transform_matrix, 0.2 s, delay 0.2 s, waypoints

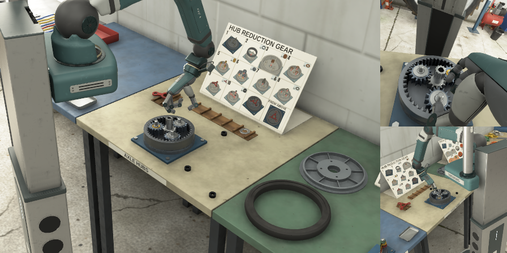R 424 112 100, 1 -40 -92, -99 14 -7, 28, tips 16 17 107, 16 77 107, 6 43 74. Base. Camera -263 -1368 1084, 37 76 -54, 91 -42 3
matrix: -0.157 -0.988 0.009 0.424 -0.905 0.140 -0.402 0.112 0.396 -0.071 -0.916 0.100; gripper: 0.028; thumb: 0.016 0.017 0.107; index: 0.016 0.077 0.107; middle: 0.006 0.043 0.074
base: 0.000 0.000 0.000

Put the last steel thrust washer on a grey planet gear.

matrix: -0.427 -0.902 0.065 0.449 -0.801 0.344 -0.490 0.106 0.420 -0.261 -0.869 0.100; thumb: 0.016 0.017 0.106
base: 0.000 0.000 -0.001
